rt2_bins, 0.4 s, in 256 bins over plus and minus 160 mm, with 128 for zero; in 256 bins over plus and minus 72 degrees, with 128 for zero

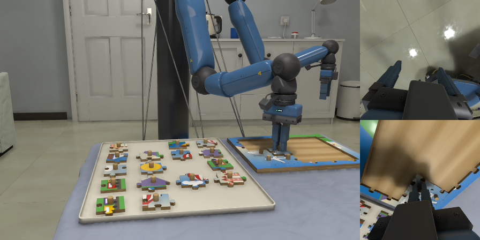R 473 -349 33, 0 0 -100, 100 -9 0, 11. L 473 428 72, 0 0 -100, 0 -100 0, 94. Base. Camera 698 -1242 322, -52 82 -24, 85 53 0

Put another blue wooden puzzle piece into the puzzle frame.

0 128 128 126 128 128 128 254 128 128 128 128 128 128 0 128 128 128
